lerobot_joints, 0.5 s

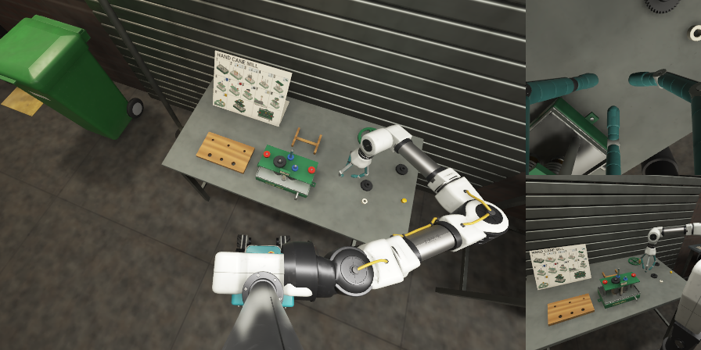R joints 87 75 -103 100 -93 75 28, 446 -389 137, 0 1 -100, -100 3 0, 40, tips 0 -26 199, 23 13 200, -23 13 199. Torso joints 470. Base. Camera 33 -9 1149, 36 2 -93, 3 -100 -1
{"j1.pos": 87.1, "j2.pos": 74.8, "j3.pos": -102.7, "j4.pos": 100.0, "j5.pos": -93.4, "j6.pos": 74.7, "j7.pos": 27.7, "grip.pos": 23, "thumb_x.pos": 0.0, "thumb_y.pos": -26.1, "thumb_z.pos": 199.1, "index_x.pos": 23.0, "index_y.pos": 13.2, "index_z.pos": 199.6, "middle_x.pos": -22.9, "middle_y.pos": 13.3, "middle_z.pos": 199.5, "t1.pos": 470.4, "forward.pos": 0.0, "left.pos": 0.0, "turn_left.pos": 0.0}

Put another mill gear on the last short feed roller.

{"j1.pos": 82.3, "j2.pos": 80.0, "j3.pos": -107.1, "j4.pos": 86.9, "j5.pos": -90.1, "j6.pos": 65.1, "j7.pos": 9.2, "grip.pos": 23, "thumb_x.pos": 0.0, "thumb_y.pos": -26.2, "thumb_z.pos": 199.1, "index_x.pos": 23.2, "index_y.pos": 13.2, "index_z.pos": 199.6, "middle_x.pos": -23.0, "middle_y.pos": 13.3, "middle_z.pos": 199.5, "t1.pos": 471.0, "forward.pos": 0.0, "left.pos": -0.2, "turn_left.pos": 0.0}
